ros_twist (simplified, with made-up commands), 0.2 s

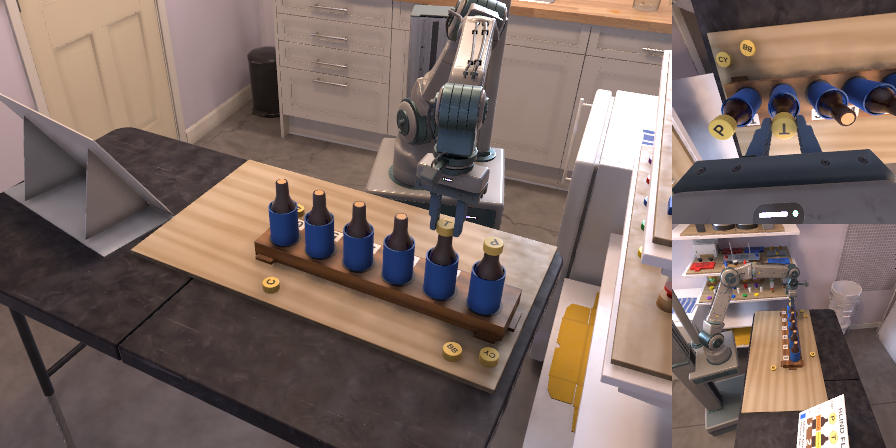R 608 93 195, 0 -1 -100, -29 -96 1, 32. Base. Camera 1541 107 851, -79 -18 -58, -21 98 -1

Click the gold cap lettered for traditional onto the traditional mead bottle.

twist: {linear: {x: -0.004, y: 0.001, z: -0.045}, angular: {x: 0.00, y: 0.00, z: 0.00}}
gripper: {position: 0.022}
cmd_vel: {linear: {x: 0.000, y: 0.000}, angular: {z: 0.00}}
